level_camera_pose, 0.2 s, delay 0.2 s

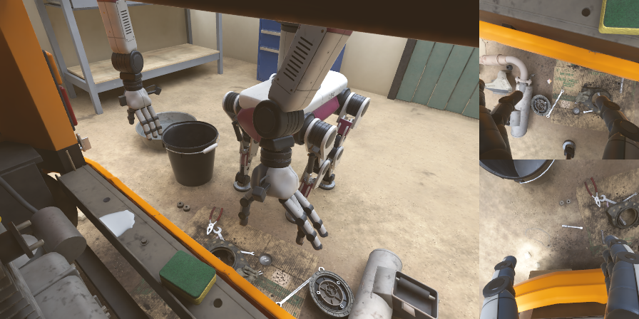R -347 469 862, 0 100 0, 76 0 -65, 126, tips 0 -75 145, 23 74 147, 0 74 147, -23 74 147. L 74 442 377, 0 96 -28, -87 14 48, 110, tips 0 65 145, 23 -102 129, 0 -62 147, -23 -102 129. Camera 927, 1 58 82, 100 -2 0
R413617466500600500576500435126t500500500i500500500m500500500r500500500 L518611344500596472413514548110t500500500i500500500m500500500r500500500

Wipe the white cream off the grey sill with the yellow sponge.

L494608337495596473412509547112m500499500
